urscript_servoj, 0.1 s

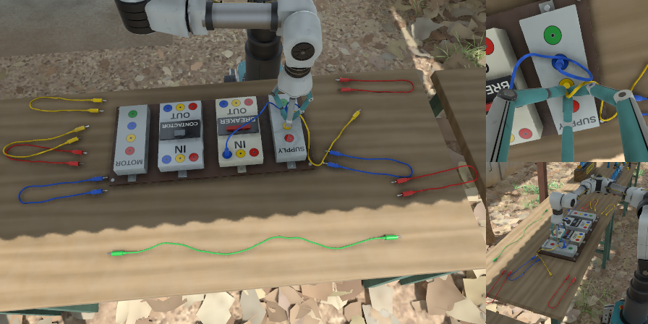R joints 99 26 -90 109 93 -90 37, 556 0 83, 1 1 -100, 70 72 1, 3, tips 0 -8 198, 6 5 198, -6 5 198. Torso joints 278. Base. Camera 1069 -156 876, -44 2 -90, 8 100 -2
servoj([1.7339, 0.4477, -1.5698, 1.8939, 1.6252, -1.5739, 0.6451])
rq_move(251)
set_thumb([0.000, -0.008, 0.198])
set_index([0.006, 0.005, 0.198])
set_middle([-0.006, 0.005, 0.198])
set_torso([0.278])
set_base([0.000, 0.000, 0.0000])

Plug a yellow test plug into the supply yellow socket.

servoj([1.7701, 0.4441, -1.5366, 1.8892, 1.6737, -1.6097, 0.6382])
rq_move(229)
set_thumb([0.000, -0.017, 0.199])
set_index([0.015, 0.009, 0.199])
set_middle([-0.015, 0.009, 0.199])
set_base([0.000, 0.000, 0.0001])
